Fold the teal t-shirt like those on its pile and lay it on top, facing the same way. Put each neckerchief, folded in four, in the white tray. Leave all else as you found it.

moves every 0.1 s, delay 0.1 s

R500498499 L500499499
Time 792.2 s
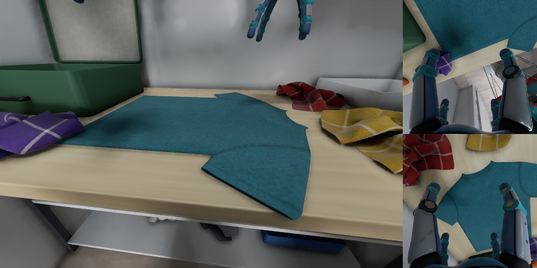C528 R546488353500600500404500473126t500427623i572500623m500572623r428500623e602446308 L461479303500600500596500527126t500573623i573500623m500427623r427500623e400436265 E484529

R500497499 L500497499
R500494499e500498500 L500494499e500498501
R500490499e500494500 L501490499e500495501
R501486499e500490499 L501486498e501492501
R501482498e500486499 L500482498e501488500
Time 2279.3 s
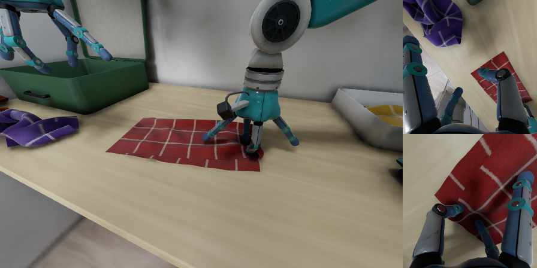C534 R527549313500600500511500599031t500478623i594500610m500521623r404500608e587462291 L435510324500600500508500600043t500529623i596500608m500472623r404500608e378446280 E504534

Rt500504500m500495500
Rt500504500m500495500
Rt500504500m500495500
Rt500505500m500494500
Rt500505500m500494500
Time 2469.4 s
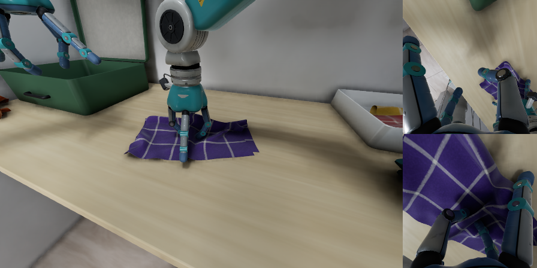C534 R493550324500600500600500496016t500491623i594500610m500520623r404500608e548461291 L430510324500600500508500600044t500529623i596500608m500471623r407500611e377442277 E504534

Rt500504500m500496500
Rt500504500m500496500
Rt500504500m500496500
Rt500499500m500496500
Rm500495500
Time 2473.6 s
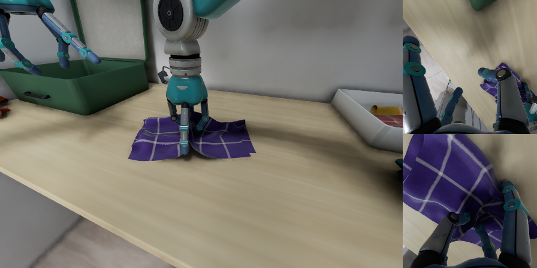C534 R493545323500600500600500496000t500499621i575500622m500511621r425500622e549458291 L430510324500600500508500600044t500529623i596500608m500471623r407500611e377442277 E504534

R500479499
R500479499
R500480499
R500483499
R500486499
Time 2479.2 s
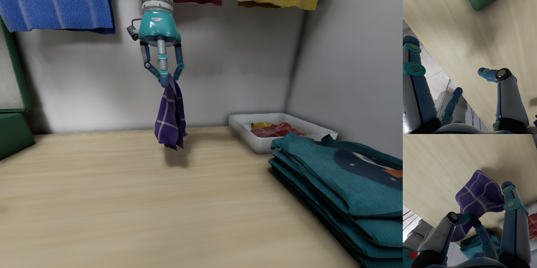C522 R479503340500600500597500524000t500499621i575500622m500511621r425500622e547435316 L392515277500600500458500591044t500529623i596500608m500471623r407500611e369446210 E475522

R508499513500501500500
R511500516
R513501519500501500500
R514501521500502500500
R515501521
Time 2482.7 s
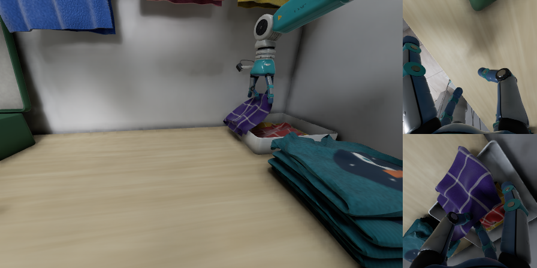C522 R556519387500600499599500514000t500499621i575500622m500511621r425500622e585452322 L392515277500600500458500591044t500529623i596500608m500471623r407500611e369446210 E475522

R520513502
R518514502
R516514501
R512511500
R508507500
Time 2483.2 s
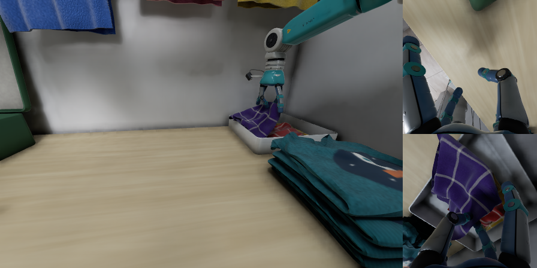C522 R566527388500600499599500514000t500499621i575500622m500511621r425500622e590456322 L392515277500600500458500591044t500529623i596500608m500471623r407500611e369446210 E475522

R504503500
hold
hold
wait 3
R502500499
R504502500
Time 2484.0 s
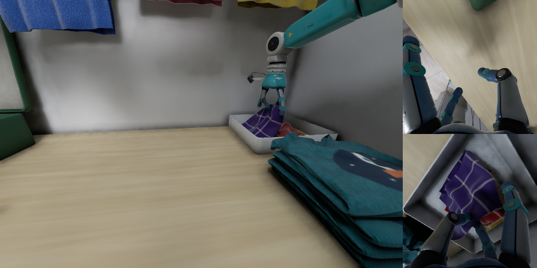C522 R567529388500600499599500514000t500499621i575500622m500511621r425500622e590457322 L392515277500600500458500591044t500529623i596500608m500471623r407500611e369446210 E475522

R507505501
R509506501
R510508501
R511509501
R511509501
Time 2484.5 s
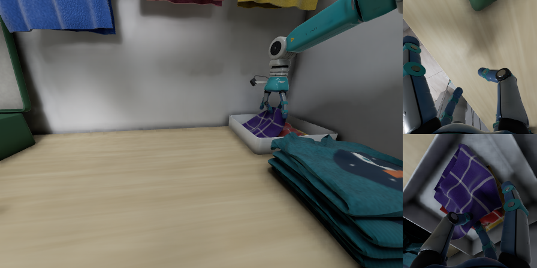C522 R571532389500600499599500514000t500499621i575500622m500511621r425500622e591460322 L392515277500600500458500591044t500529623i596500608m500471623r407500611e369446210 E475522

R511509501
R511509501
R511509501
R511509502
R510510502
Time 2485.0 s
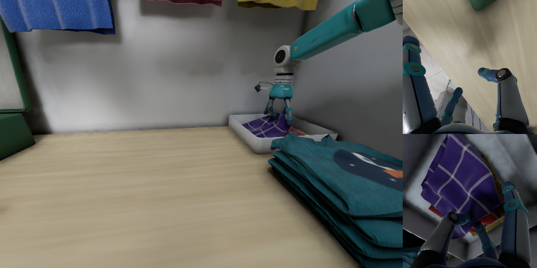C522 R577538390500600499599500514000t500499621i575500622m500511621r425500622e592464322 L392515277500600500458500591044t500529623i596500608m500471623r407500611e369446210 E475522

R510510502501500500500
R510510501
R509509501
R507508501
R505506501
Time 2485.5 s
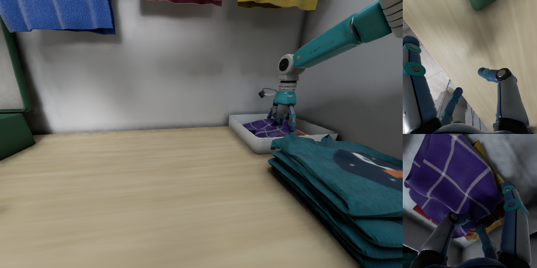C522 R582545391500600500599500514000t500499621i575500622m500511621r425500622e592469323 L392515277500600500458500591044t500529623i596500608m500471623r407500611e369446210 E475522

R503504501
R501502500
R501500499
hold
hold
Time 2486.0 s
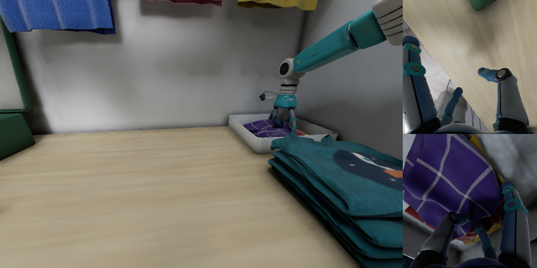C522 R583547392500600500599500514000t500499621i575500622m500511621r425500622e592471323 L392515277500600500458500591044t500529623i596500608m500471623r407500611e369446210 E475522

hold
Rt500520483i501500499m500469475r499500500
R502498500t500509492i509500495m500480487r491500496
Rt500493500i512500494m500497499r485500491
R502498500t500487502i516500490m500504502r487500492
R502498499t500481503i512500492m500512503r489500492
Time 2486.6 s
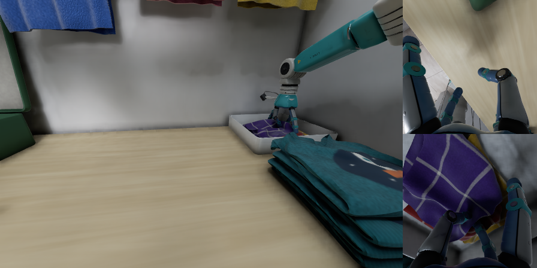C522 R584547392500600500599500514001t500495620i585500617m500510621r414500617e592471323 L392515277500600500458500591044t500529623i596500608m500471623r407500611e369446210 E475522

R502498499t500488503i506500495m500509503r491500493
R502498500t500488501m500512501
R502499500t500497500i503500497m500504500
R502499499t500495500m500506500r499500499
R502498499i502500498
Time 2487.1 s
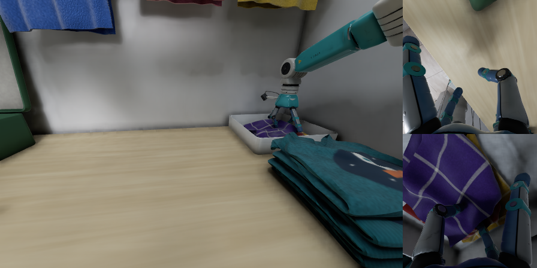C522 R585547392500600500599500514032t500477623i591500613m500522623r404500608e592471323 L392515277500600500458500591044t500529623i596500608m500471623r407500611e369446210 E475522

R502498499
R502498500
hold
hold
Ri504500497
hold
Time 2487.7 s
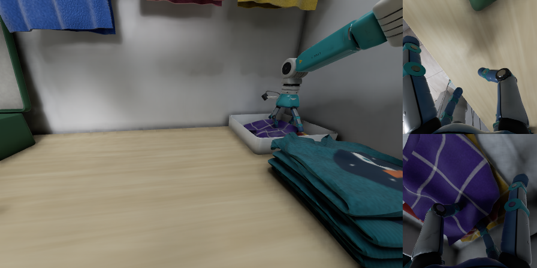C522 R586547392500600500599500514038t500474624i590500614m500525623r404500608e592471323 L392515277500600500458500591044t500529623i596500608m500471623r407500611e369446210 E475522

R500497499t500499500m500501500
R501492499i503500497
R501486499i503500497
R501480499i503500497m500501500
R500474498t500499500m500502500
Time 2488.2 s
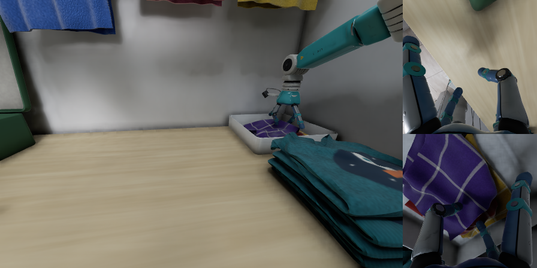C522 R586543392500600500599500514039t500473624i593500611m500526623r404500608e593470323 L392515277500600500458500591044t500529623i596500608m500471623r407500611e369446210 E475522

R499470497
R496468496e502478497
R491467495e501477496
R487468493t500499500m500501500
R484471492
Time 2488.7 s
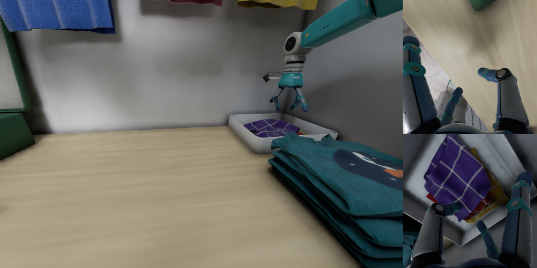C522 R583527391500600500599500514042t500473624i593500611m500528623r404500608e595459321 L392515277500600500458500591044t500529623i596500608m500471623r407500611e369446210 E475522

R482474491
R479476491
R477478491
R477482492
R477485492
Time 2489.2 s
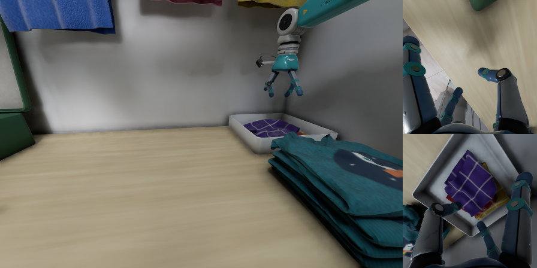C522 R572514386500600500599500514043t500472624i593500611m500529623r404500608e595450318 L392515277500600500458500591044t500529623i596500608m500471623r407500611e369446210 E475522

R481489493
R486492495
R493495497
hold
hold
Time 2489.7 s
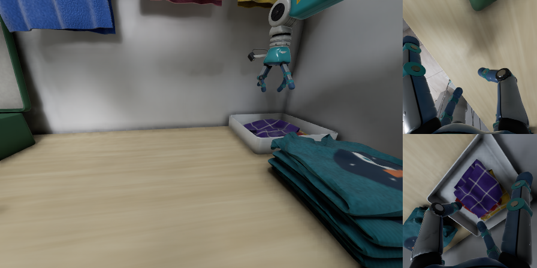C522 R564510384500600500599500514043t500472624i593500611m500529623r404500608e593447318 L392515277500600500458500591044t500529623i596500608m500471623r407500611e369446210 E475522

hold
R495498496500499500500 L494499496500498500500
R489497492500497500500 L486499492500496500500
R483496488500494500500 L477499488500494500500
R480495485500492500500 L471499485500493500500
R476495482500491500500 L466499484501492500500
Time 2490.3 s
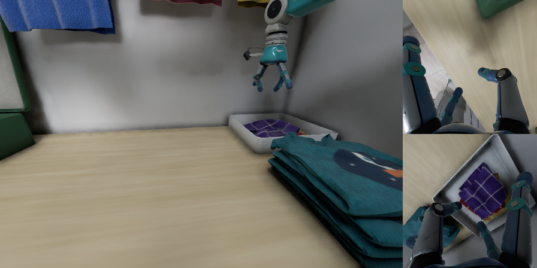C522 R558509380500600500598500520043t500472624i593500611m500529623r404500608e593446318 L385515273500600500452500588044t500529623i596500608m500471623r407500611e368447205 E475522

R474495480500491500500 L462499483501490500500
R474495479500490500500e496491498 L461500482500490500500
R475496478500490500500 L462501482499490500500
R476497476500490501500 L462501483500490501500
R477498476500490501500 L461501484500490501500
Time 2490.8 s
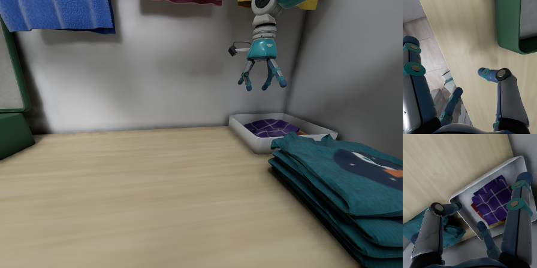C522 R544508369501600500593499538043t500472624i593500611m500529623r404500608e592442316 L364516265500600500437500577044t500529623i596500608m500471623r407500611e366449194 E475522

R478498476500490500500 L461501484500490500500e500500491
R479499475499490500500 L462502485500490500500
R479499474499490500500 L463502486500489501500
R480499473500490500500 L463504485500487501500
R481498472500490500500 L462506486500486500500
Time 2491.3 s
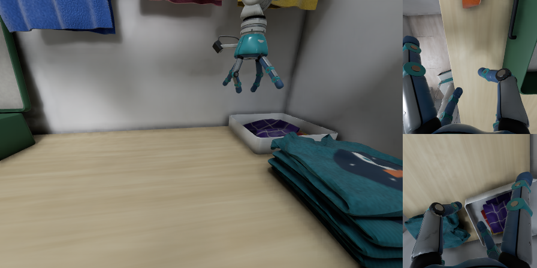C522 R532508356501600500584500555043t500472624i593500611m500529623r404500608e591439316 L342518257500600500422500563044t500529623i596500608m500471623r407500611e365450189 E475522

R481498471500490500500e493493499 L462508487500486500500
R482499471500490500500e493492498 L463511488500485501500
R483499470500490500500 L463513488500485501500
R485499471499490501500 L466513488500486500500
R487498474499491501500 L470512491501488500500
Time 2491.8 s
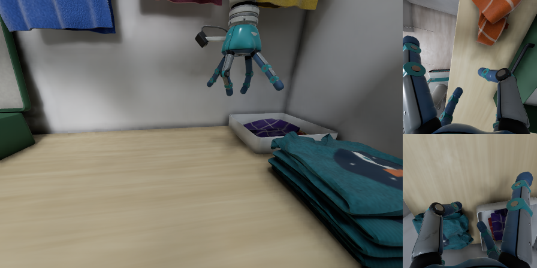C522 R522507340501600500571499570043t500472624i593500611m500529623r404500608e588436315 L321524250500600500408500539044t500529623i596500608m500471623r407500611e364455193 E475522

R490498480500494500500 L476510493500491501500
R493499486500496500500 L483507495500493501500
R497499492500497500500 L492503497
R500499497500499500500
hold
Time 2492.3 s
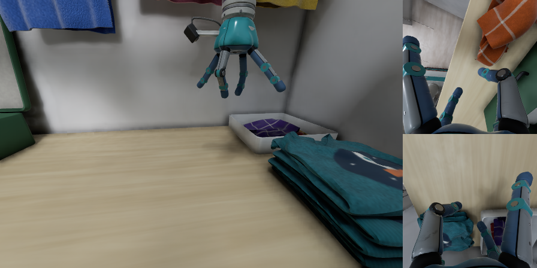C522 R518507332500600500564500577043t500472624i593500611m500529623r404500608e586434315 L312529248500600500404500526044t500529623i596500608m500471623r407500611e363460198 E475522

hold
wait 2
E507500
E527501
E558502
E591503
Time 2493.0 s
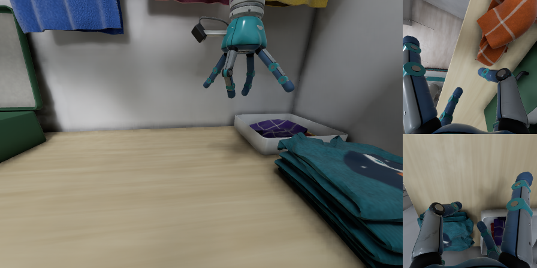C522 R524507331500600500569500572043t500472624i593500611m500529623r404500608e591434310 L314528259500600500405500533044t500529623i596500608m500471623r407500611e362460207 E479522

E619504
E638504
E647504
E644504
E630504
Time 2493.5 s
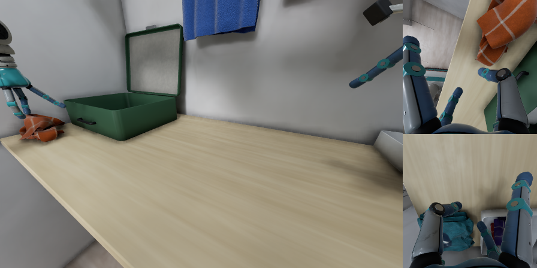C523 R585507293500600500599500512043t500472624i593500611m500529623r404500608e623434234 L376528370500600500447500585044t500529623i596500608m500471623r407500611e381460299 E518523

E606503
E573502
hold
hold
hold
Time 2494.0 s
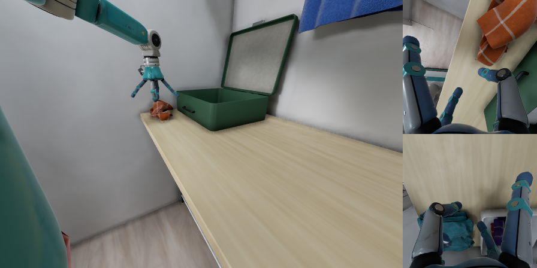C524 R606506248500600500594500466043t500472624i593500611m500529623r404500608e613434178 L454528411500600500491500600044t500529623i596500608m500471623r407500611e426459345 E544524

hold
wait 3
L500501501500499500500t500499500m500501500
L501505503500497500500t500492498i499500501m500512496r498500498
L503509504500496500500t500497500i500500501m500504500r497500497
L503512505500495500500t500493498m500510497r498500498
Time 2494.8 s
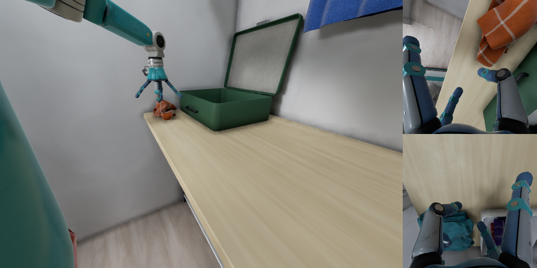C524 R606506246500600500594500465043t500472624i593500611m500529623r404500608e613434177 L456529412500600500490500599039t500526623i596500608m500474623r407500611e428460346 E545524

L504515507500494500500t500485493i497500503m500521490r499500500
L504516508500494500500t500498499i499500500m500504499r497500497
L504515507501494500500t500505503i501500499m500492504
L504513506501494500500t500509505i502500498r497500497
L502510504500496500500
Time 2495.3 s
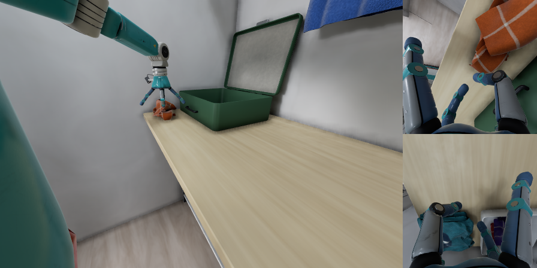C524 R606506246500600500594500465043t500472624i593500611m500529623r404500608e613434177 L459538415500600500479500598021t500519621i595500610m500485620r406500610e436467348 E545524

L501507503500497500500
hold
R499498499 L500499500
hold
hold
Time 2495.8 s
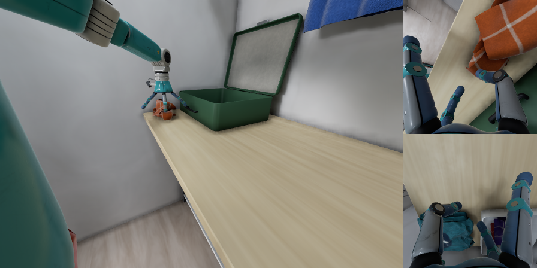C524 R606506246500600500594500465043t500472624i593500611m500529623r404500608e613434177 L460541417500600500474500597033t500524623i596500608m500477623r404500608e440472349 E545524

L500501500
L500504499
L500507498
L499510498
L500512498
L500513499
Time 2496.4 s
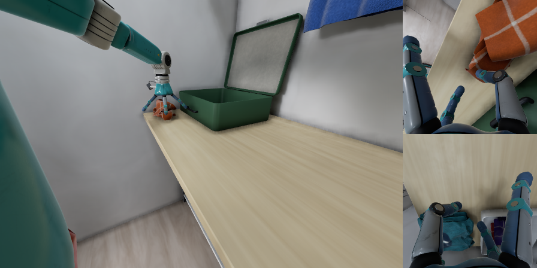C524 R606506246500600500594500465043t500472624i593500611m500529623r404500608e613434177 L460545417500600500474500597033t500524623i596500608m500477623r404500608e440473349 E545524

L499512498
L499511498
L500507499
L500505499
L499502499
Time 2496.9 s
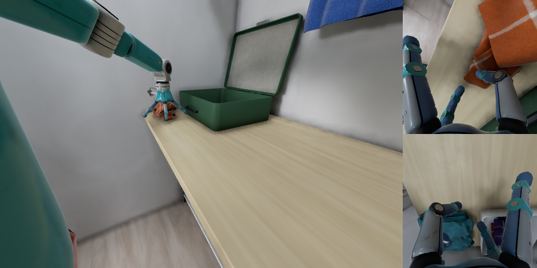C524 R606506246500600500594500465043t500472624i593500611m500529623r404500608e613434177 L460552416500600500474500597033t500524623i596500608m500477623r404500608e441477349 E545524

hold
L499499499
hold
Lt500495500m500505500
hold
L499499500t500495500m500506500
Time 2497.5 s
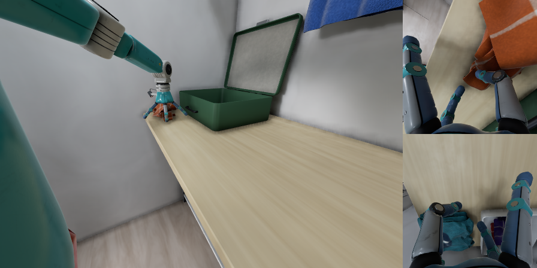C524 R606506246500600500594500465043t500472624i593500611m500529623r404500608e613434177 L460553416500600500474500597029t500521623i596500608m500478623r404500608e441478349 E545524

L499499501t500495500m500506500
Lt500495500m500506500
L500499500t500495500m500506500
Lt500494500m500506500
L500499501t500494499m500506499
